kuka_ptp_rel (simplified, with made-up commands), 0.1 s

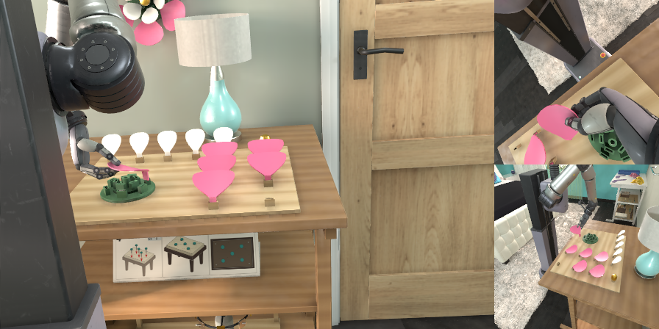R joints 141 -9 34 125 -31 -59 -26, 285 -102 910, -24 -91 -33, -29 39 -87, 0, tips 12 33 104, 18 45 106, 3 45 105, -10 43 102. Torso joints 747. Base. Camera -649 -340 1237, 94 -3 -35, -6 -100 -7

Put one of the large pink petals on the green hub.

PTP_REL {A1 -0.70, A2 -1.00, A3 1.93, A4 -0.39, A5 -1.92, A6 -0.66, A7 0.10}
